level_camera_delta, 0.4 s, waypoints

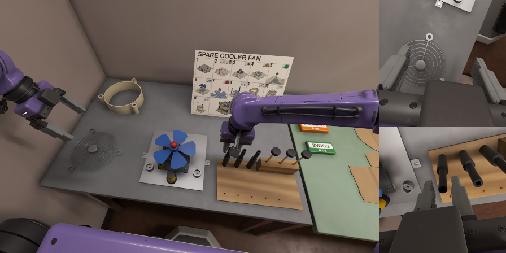R 145 537 294, 0 100 0, 99 0 -13, 27. L -347 406 310, 38 93 1, 3 0 -100, 94. Base. Head 8 54. Camera 680, 0 81 59, 100 0 0

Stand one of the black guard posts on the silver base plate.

R500522500500500500500 L500500500
